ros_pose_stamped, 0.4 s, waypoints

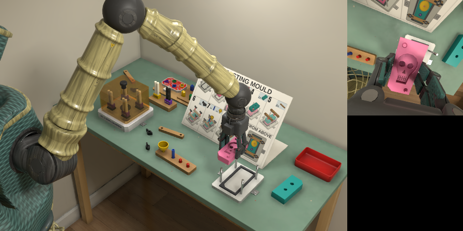R 512 -658 151, 1 1 -100, -20 -98 -1, 56. Base. Camera -669 -1052 1230, 70 38 -60, 47 -88 0
pose: {position: {x: 0.5121, y: -0.6579, z: 0.1513}, orientation: {x: -0.995, y: 0.099, z: -0.003, w: 0.005}}
gripper: {position: 0.0555}
base: {forward: 0.0000, left: 0.0000, turn_left: 0.000}

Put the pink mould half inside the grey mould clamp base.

pose: {position: {x: 0.4987, y: -0.6993, z: 0.1283}, orientation: {x: -0.994, y: 0.113, z: -0.003, w: -0.001}}
gripper: {position: 0.0449}
base: {forward: 0.0001, left: 0.0000, turn_left: 0.000}
